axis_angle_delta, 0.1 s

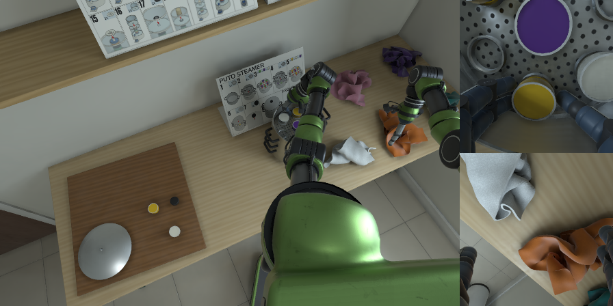R 696 -173 180, 7 1 -100, 100 0 7, 126, tips 0 -75 146, 12 74 147, -12 74 147. L 703 206 166, 2 -11 -99, -13 98 -11, 42, tips 0 30 145, 12 -30 146, -12 -30 147. Base. Camera 13 306 1131, 41 13 -90, 21 -98 -5

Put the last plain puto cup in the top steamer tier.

right position: 0.0 0.0 0.0
left position: 0.0 0.0 1.1; gripper: 4.4; thumb: 0.0 0.1 0.0; index: 0.0 -0.1 0.0; middle: 0.0 0.0 0.0
base: 0.0 0.0 0.0
